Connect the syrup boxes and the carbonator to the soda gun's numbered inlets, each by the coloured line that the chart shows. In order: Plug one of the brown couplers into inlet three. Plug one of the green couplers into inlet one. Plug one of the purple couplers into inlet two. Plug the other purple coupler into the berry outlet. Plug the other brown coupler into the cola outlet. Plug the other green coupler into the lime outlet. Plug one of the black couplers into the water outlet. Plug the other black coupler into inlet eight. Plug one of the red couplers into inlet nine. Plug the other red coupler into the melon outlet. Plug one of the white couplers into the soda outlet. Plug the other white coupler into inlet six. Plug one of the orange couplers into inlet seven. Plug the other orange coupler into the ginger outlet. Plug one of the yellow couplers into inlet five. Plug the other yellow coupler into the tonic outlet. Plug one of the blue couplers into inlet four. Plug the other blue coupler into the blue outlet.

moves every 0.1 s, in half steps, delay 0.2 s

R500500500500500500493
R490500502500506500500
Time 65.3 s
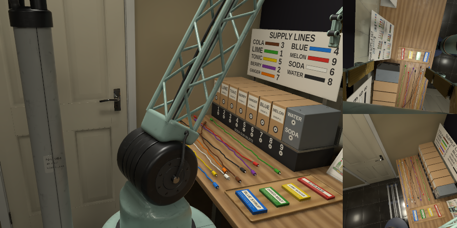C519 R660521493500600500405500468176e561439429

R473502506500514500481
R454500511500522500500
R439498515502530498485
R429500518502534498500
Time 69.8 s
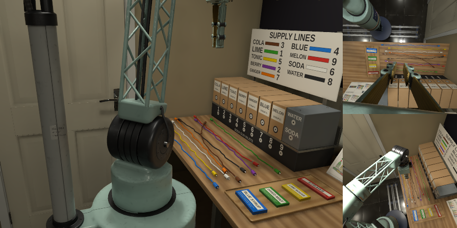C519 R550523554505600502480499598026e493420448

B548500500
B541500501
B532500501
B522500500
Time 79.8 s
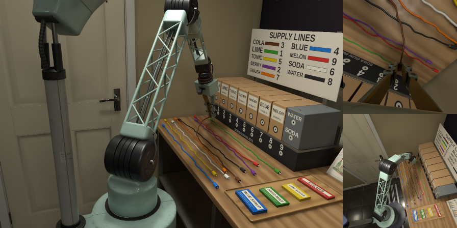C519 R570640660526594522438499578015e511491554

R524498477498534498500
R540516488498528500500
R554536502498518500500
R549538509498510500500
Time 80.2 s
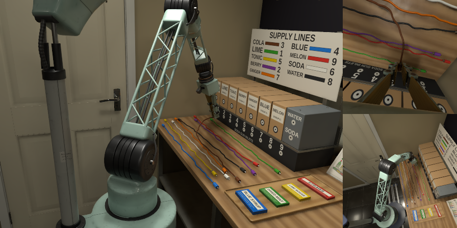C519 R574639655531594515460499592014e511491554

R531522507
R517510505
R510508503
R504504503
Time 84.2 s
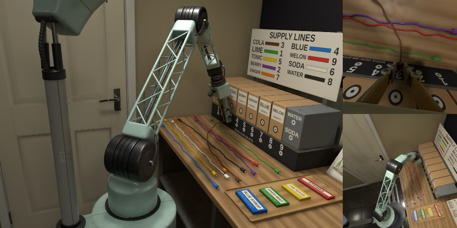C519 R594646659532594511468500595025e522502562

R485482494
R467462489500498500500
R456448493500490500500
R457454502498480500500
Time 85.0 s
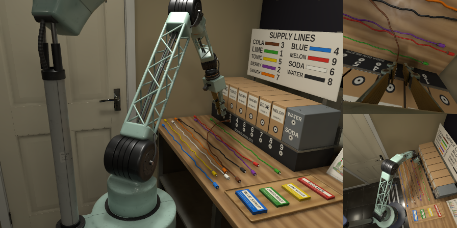C519 R583635660532593517451501587025e515493555

R492502525500462500500
R494504525500462500500
R492502527502462500500
R492504527502464500500
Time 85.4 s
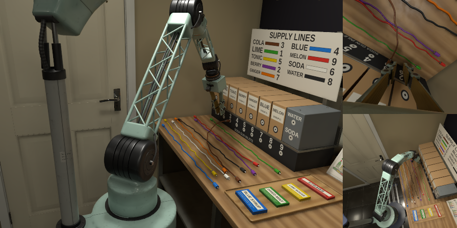C519 R582636666527594523429503570025e516494556

R492502525500464500500
R492502525500462500500
R492502525502462500500
R492502525502462498500
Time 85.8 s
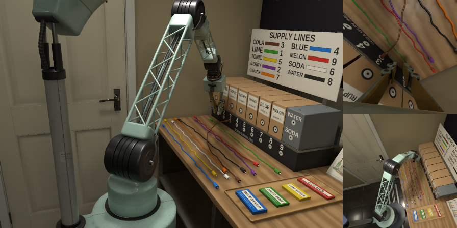C519 R580637672520594529412504547025e518495557

R492502525500462498500
R492502525500462500500
R492504527502462500500
R492504525502462500500
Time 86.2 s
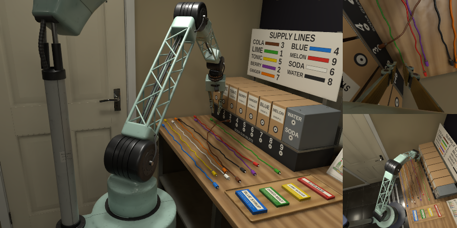C519 R578637677512594533402506519025e521498558

R492502525500464500500
R492506525500464500500
R492518529500464500500
R493528531502470500500
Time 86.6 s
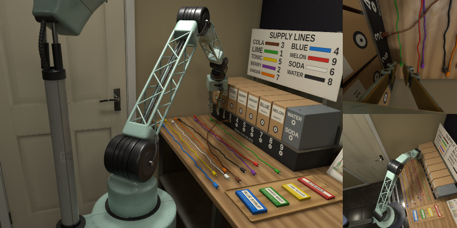C519 R576638683503594534401507491025e524502561

R494534525502482500500
R498530514
R499522508
R499516504
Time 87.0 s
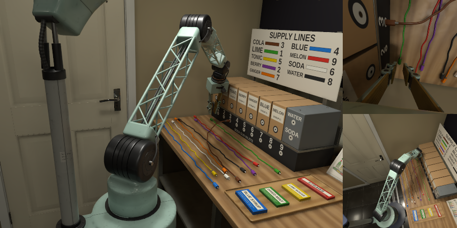C519 R575644689497594534404507472025e528510567

R500508502
hold
hold
R500500500
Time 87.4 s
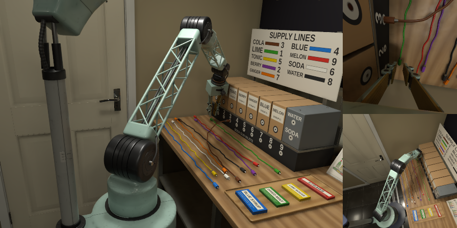C519 R575647690497594535404507473025e528512568

hold
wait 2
R502520502
R504542503
R506548503
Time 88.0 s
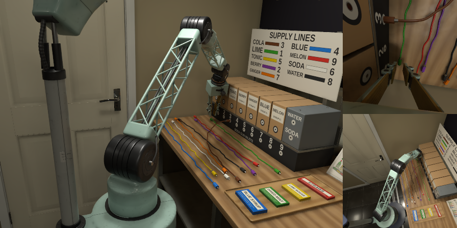C519 R575647690497594535404507473025e528512568

R504536503
R502520502
R500512500
R500504500
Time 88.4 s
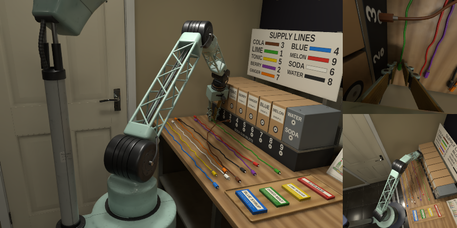C519 R576656690497594535404507473025e530516571

hold
R500502500500500500475
hold
hold
hold
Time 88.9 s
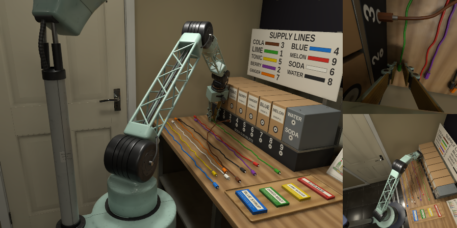C519 R576657690497594535404507473025e531517572

hold
hold
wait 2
R488484496499500508500
R479462493496500514500
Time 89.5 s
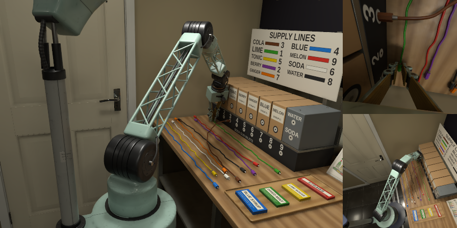C519 R576657690497594535404507473014e531517571

R481440493497508510500
R484436498497516506500
R482452497500526502500
R482478497500532502500
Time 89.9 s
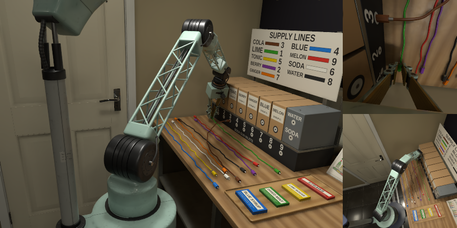C519 R573650689493594534403501476014e530514569

R482492497500534500500
R484492498498534498500
R486492500498536498500
R490492499498536500500
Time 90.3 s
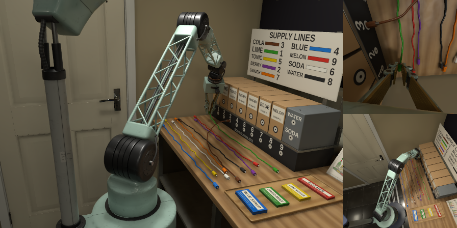C519 R569643688499594535400499498014e524507566

R492496501498536500500
R491496503498536500500
R493496503498536498500
R496496501500536498500
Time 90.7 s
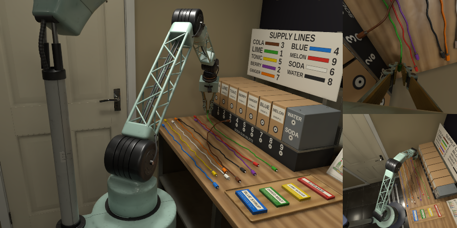C519 R566641688508594533403499525014e518504566

R495496503500536498500
R497496504500536498500
R495496503498536498500
R495498503498534500500
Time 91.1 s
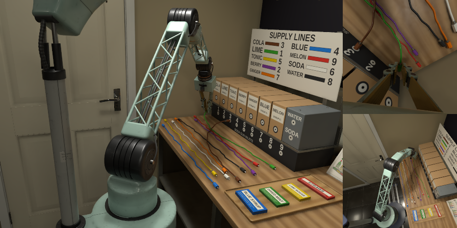C519 R565641689517594530414499551014e513504568

R495496503498536500500
R495496503500536498500
R493496503500536498500
R495496503498536498500
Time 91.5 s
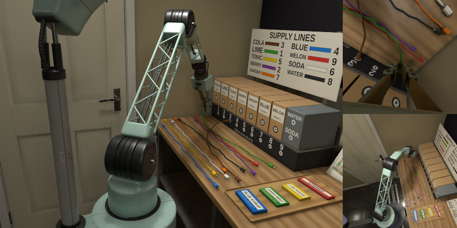C519 R565640689524594524431499572014e509505571

R497498504498536500500
R499500506500534500500
R522520513500528498500
R542536518500520498500
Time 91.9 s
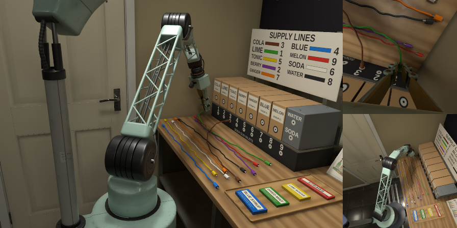C519 R563639690530594516454500589014e506509575

R544538517500510500500
R531524511
R517512505
R510508503
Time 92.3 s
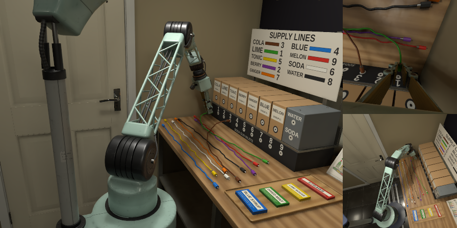C519 R570645693532594510469501595014e510518582

R506504503
hold
hold
hold
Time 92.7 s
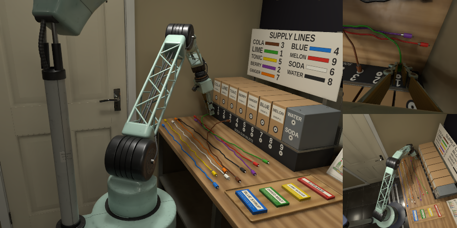C519 R573647694532594511468500595014e511520582

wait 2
R516498504
R529496508
R527498508
R519500507
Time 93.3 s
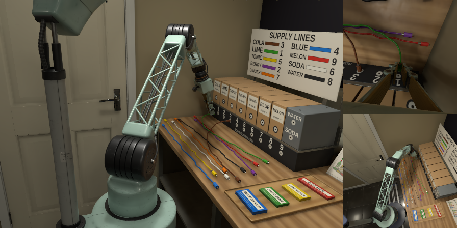C519 R574647695533594511468500595014e512521583

R515500506
R516500504
R517500507
R519500507
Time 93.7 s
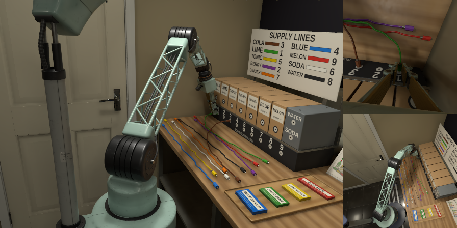C519 R579646696532594511468500595015e515524584

hold
R512500504
hold
hold
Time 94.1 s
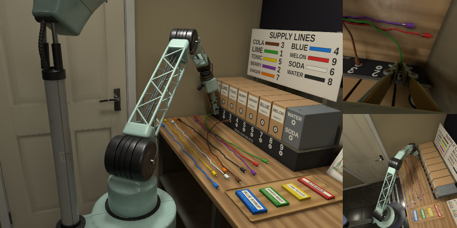C519 R581646697531595510468500595014e516525584

R502500500
R496500497
hold
hold
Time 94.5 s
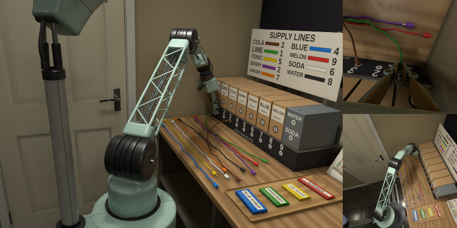C519 R581646697531594511468500595014e516525584

hold
R502500498498502500510
hold
R502500498
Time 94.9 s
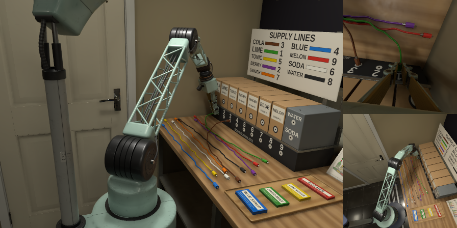C519 R580646697532594511468499595014e516524584

hold
hold
hold
R484484496
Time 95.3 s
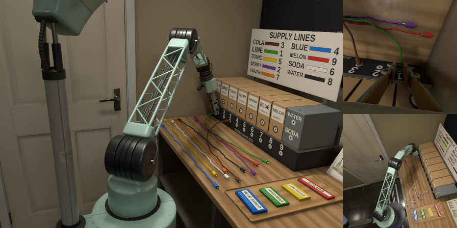C519 R581646697532594510468500595025e516525584

R469464491500498500500
R456448485502492500500
R450452482500482500500
R460470484498474500500
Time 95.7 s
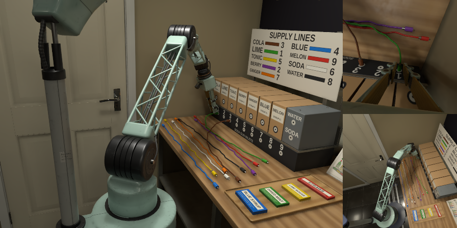C519 R576641696533594512467500594025e513521582

R475490488498468502500
R485504492498464502500
R483502491500464502500
R483500491500464502500
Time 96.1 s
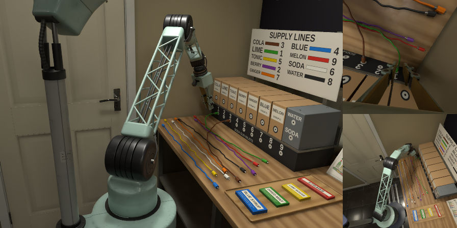C519 R569636692530594518448500585025e509510575

R485502490500464502500
R483502491499464504500
R481502491499466504500
R483502491500466502500
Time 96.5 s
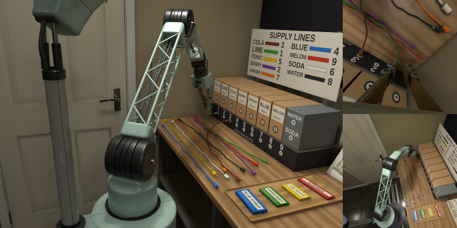C519 R565636690524594525426501567025e509504570

R483500491500464502500
R483502491500464502500
R483504489500464502500
R481502491500464502500
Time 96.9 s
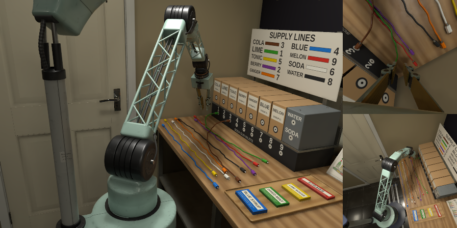C519 R561637689517594531411501545025e510501566

R483502491500464502500
R483502491500464502500
R483500491499464504500
R481502491499464504500
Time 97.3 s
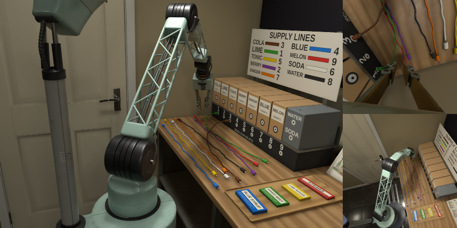C519 R557638687509594534402501522025e512499563

R483502491500466502500
R481502489500464502500
R481504491500464502500
R482518497500468502500
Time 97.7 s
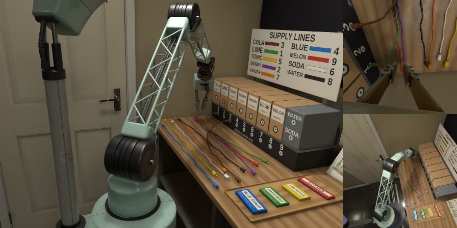C519 R553638685498594534400501492025e514498562

R484532502500472502500
R491536507500484502500
R495530507500494502500
R497522508
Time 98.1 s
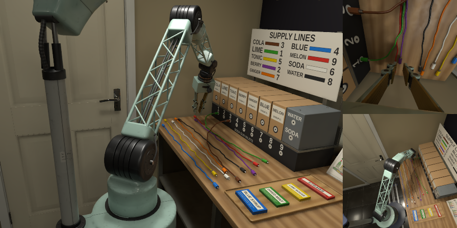C519 R549642684490594533405501469025e516501564

R499514504
R500506502
hold
hold
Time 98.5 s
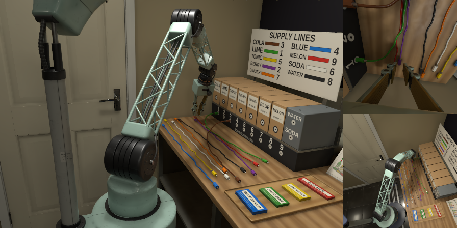C519 R549647685489594532405500468025e518504566

hold
hold
R498508500501502494500
R494514501504502486500
R492524501507500481500
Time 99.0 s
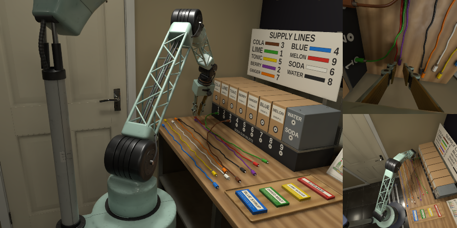C519 R549647686490594533405501468025e518504567

R492530501507500479500
R498534502504500484500
R502530502
R502520500
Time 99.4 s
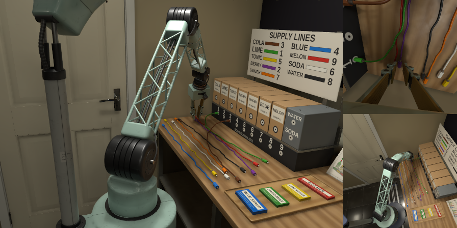C519 R547653686501593537406514469025e513503567

R500510500
hold
hold
hold
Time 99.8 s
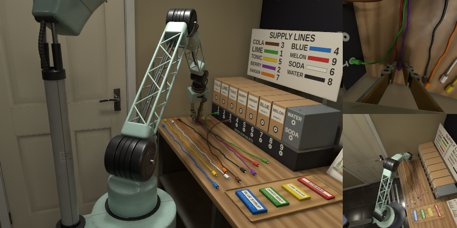C519 R548656686503593537406515469025e512504569

R500502500500500498475
hold
hold
hold
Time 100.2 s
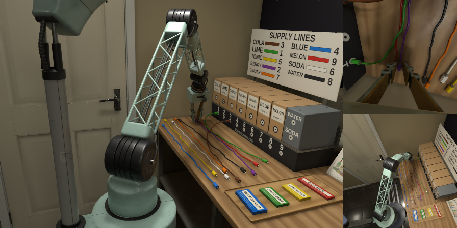C519 R547656686503593537406516469021e512504569

hold
hold
R502480500497500508500
R504458501495502517500
R507440497495510521500
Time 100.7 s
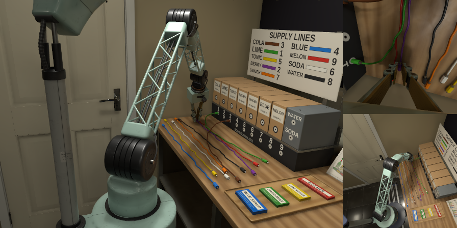C519 R547656686503593537406515469014e512504569

R511442496495518521500
R516458490498528514500
R518480489499534506500
R514490488500536500500
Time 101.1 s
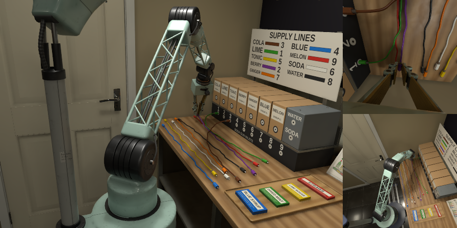C519 R550645685494594534402501479014e515502565

R516492488498536498500
R516492486498536498500
R516492488498538498500
R516494488500538498500
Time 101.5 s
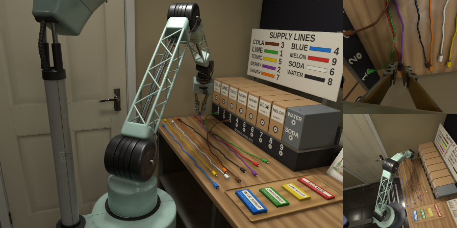C519 R553643683500594534400499503014e514499562

R516498488498536498500
R516496488498536498500
R516494488498536500500
R516496488498536500500
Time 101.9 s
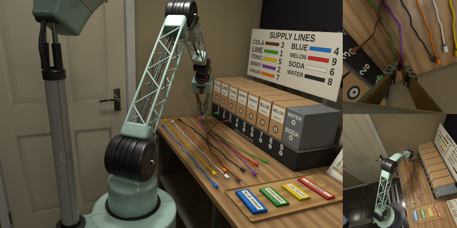C519 R557641680511594533406500534014e511496561

R516496488498536498500
R516496488498538498500
R516494488500538498500
R518496491498536498500
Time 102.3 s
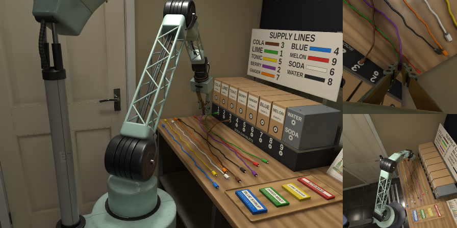C519 R560640677519594528419499558014e509496561

R518496491498536498500
R518498489498538500500
R518496489500536498500
R518496491500536498500
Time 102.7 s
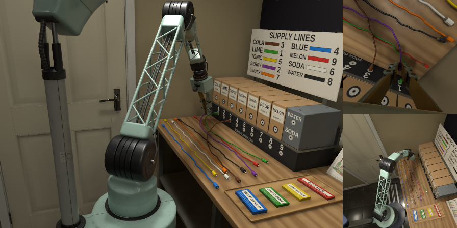C519 R564639674526594521439500579014e508497562

R521502493498536498500
R540520502498528500500
R555536510498520500500
R551536512500512500500
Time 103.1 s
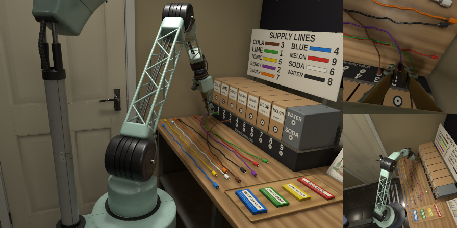C519 R569639673531594513462500592014e508499565

R533524509
R517510505
R508508503
R504504503
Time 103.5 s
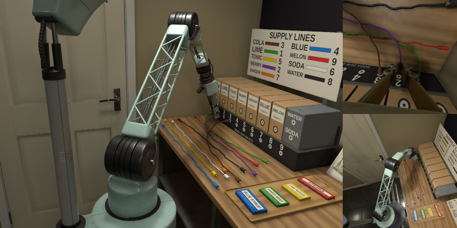C519 R579646675532594510469500595014e514507571

hold
R502500500
hold
hold
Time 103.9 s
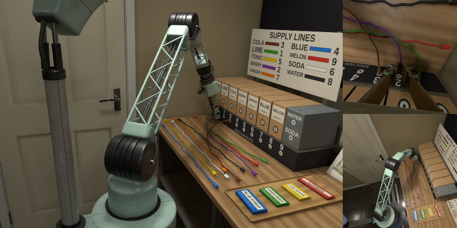C519 R579647675532594511469500595014e515508571

hold
R513496506
R527494510
R529498510500500500500
R521500507
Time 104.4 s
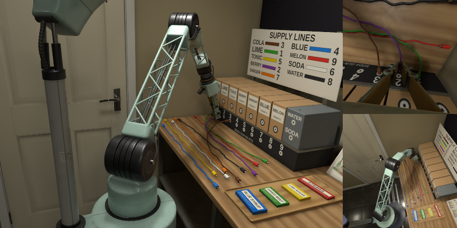C519 R581646676533594511469500595014e515508571

R517498505
R515498506
R517498507
R519498507
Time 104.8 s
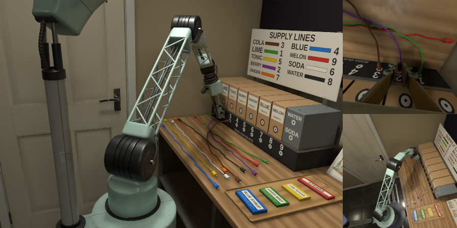C519 R585646677532594511469500595015e518511572

hold
R510500503
hold
hold
